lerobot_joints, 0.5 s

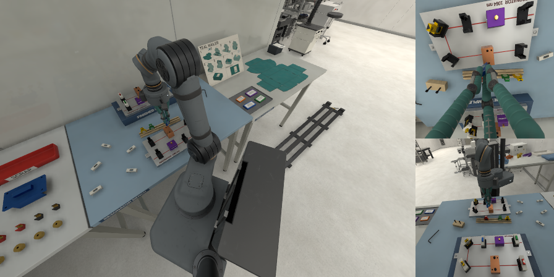R joints 80 -54 11 107 -20 71 -51, 373 -292 120, 2 -1 -100, -9 100 -1, 10. Torso joints 700. Base. Camera -32 101 664, 22 -54 -81, -93 -38 0
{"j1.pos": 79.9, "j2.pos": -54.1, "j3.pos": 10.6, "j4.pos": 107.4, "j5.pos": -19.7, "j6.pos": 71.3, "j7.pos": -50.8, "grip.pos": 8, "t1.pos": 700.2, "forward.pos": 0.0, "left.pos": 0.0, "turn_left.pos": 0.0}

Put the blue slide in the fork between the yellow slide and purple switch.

{"j1.pos": 91.3, "j2.pos": -63.3, "j3.pos": -1.4, "j4.pos": 124.2, "j5.pos": -18.2, "j6.pos": 66.8, "j7.pos": -98.5, "grip.pos": 0, "t1.pos": 700.2, "forward.pos": 0.0, "left.pos": 0.0, "turn_left.pos": 0.0}
